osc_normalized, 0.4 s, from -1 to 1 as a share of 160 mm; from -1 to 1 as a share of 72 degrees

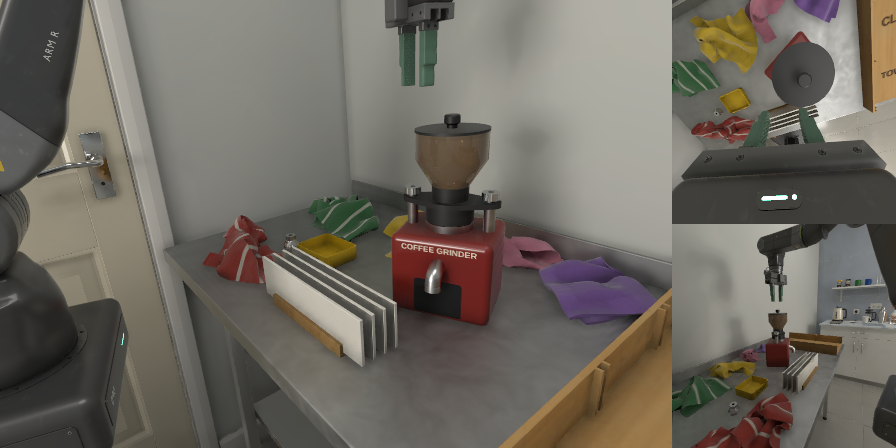R 657 14 374, 0 0 -100, 0 -100 0, 42. Base. Camera 306 -564 396, 31 88 -35, 93 -36 -7

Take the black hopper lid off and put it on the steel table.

[0.194, -0.216, -0.070, 0.000, 0.000, 0.000, 0.24, 0.000, 0.000, 0.000]
